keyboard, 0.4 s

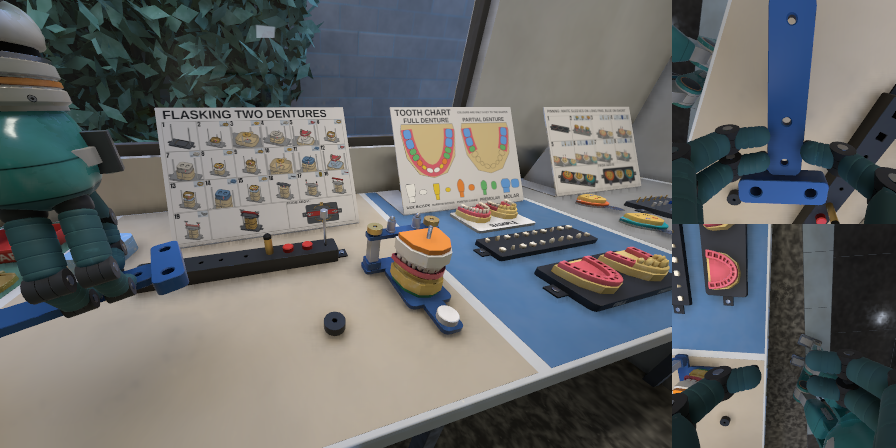R 360 29 134, 0 100 0, 36 0 -93, 34, tips 0 -27 130, 12 25 130, -12 25 131. L -210 150 162, 1 100 -1, -60 1 80, 23, tips 0 22 130, 12 -19 131, -12 -18 132. Base. Head 0 28. Camera 1070, 0 47 88, 100 0 0

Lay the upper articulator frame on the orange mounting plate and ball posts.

L> d74 r10 w28 q14 x15
